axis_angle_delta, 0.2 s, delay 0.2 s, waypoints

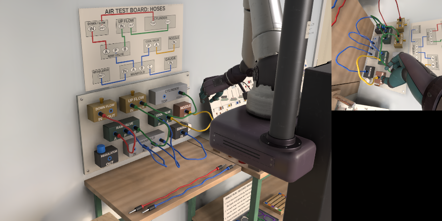R 485 -213 1151, 58 -30 -76, 46 89 1, 10, tips 15 29 124, 15 65 125, 6 43 74, -10 40 66, -22 39 60. Base. Camera -405 790 1604, 71 -61 -35, -66 -75 0

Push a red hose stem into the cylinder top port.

position: -6.8 0.3 -6.5; rotation: -0.06 -0.05 -1.00 21.4; gripper: 1.1; thumb: 0.1 0.0 0.0; index: 0.0 0.1 0.0; middle: 0.0 0.0 0.0; ring: 0.0 0.0 0.0; little: 0.0 0.0 0.0
base: 0.1 0.0 0.0
